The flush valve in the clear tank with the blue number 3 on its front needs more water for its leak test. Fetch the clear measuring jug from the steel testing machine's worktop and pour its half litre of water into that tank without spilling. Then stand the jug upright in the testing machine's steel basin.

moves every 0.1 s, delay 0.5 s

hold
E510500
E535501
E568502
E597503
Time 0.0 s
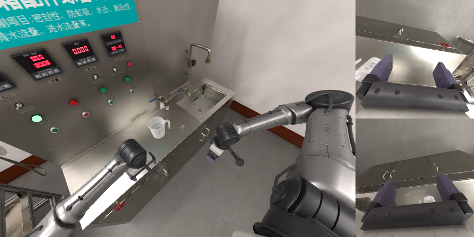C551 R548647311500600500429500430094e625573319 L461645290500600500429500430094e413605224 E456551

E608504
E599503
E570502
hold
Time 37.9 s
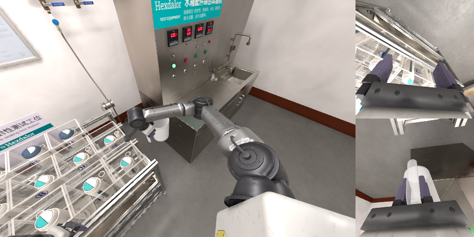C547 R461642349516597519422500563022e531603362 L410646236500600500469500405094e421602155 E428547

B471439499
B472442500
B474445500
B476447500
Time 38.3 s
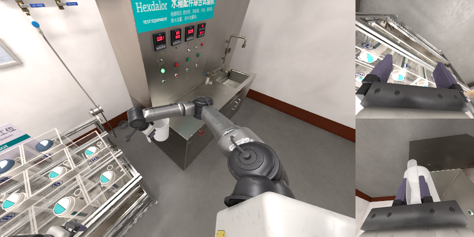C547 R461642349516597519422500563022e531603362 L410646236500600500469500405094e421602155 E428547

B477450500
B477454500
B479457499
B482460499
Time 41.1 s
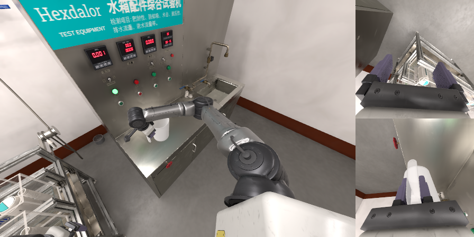C547 R460642349516597519422500563022e531603362 L410646236500600500469500405094e421602155 E428547

B472442501
B471439501
B470437500
B470435500
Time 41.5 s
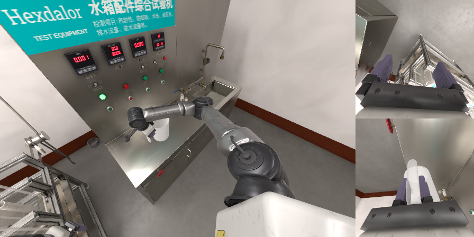C547 R460642349516597519422500563022e531603363 L410646236500600500469500405094e421602155 E428547

B469433500
B468432500
B467431500
B467430500
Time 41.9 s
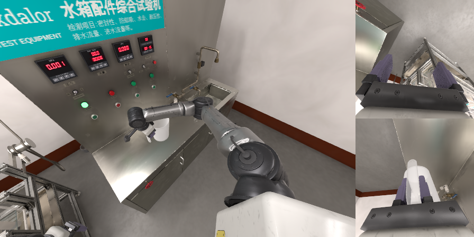C547 R460642348516597519422500563022e531603363 L410646236500600500469500405094e421602156 E428547

B466429500
B466429500
B466429500
B467429500
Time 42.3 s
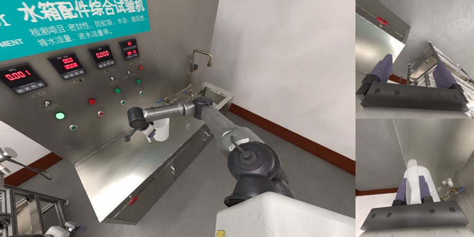C547 R460642349516597519422500563022e531603362 L410646236500600500469500405094e421602155 E428547

B467429501
B467430501
B467431500
B468433500
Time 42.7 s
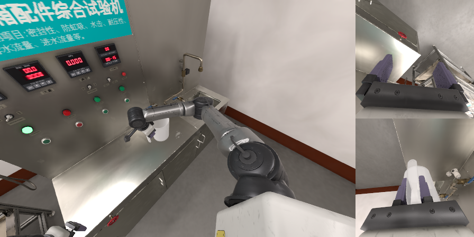C547 R460642349516597519422500563022e531603362 L410646236500600500469500405094e421602155 E428547

B469434500
B469436500
B470437500
B472440500
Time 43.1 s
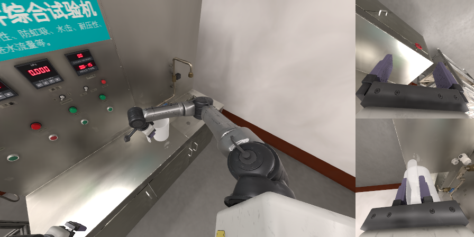C547 R460642349516597519422500563022e531603362 L410646236500600500469500405094e421602155 E428547

B473442500
B474445500
B475448500
B476452500
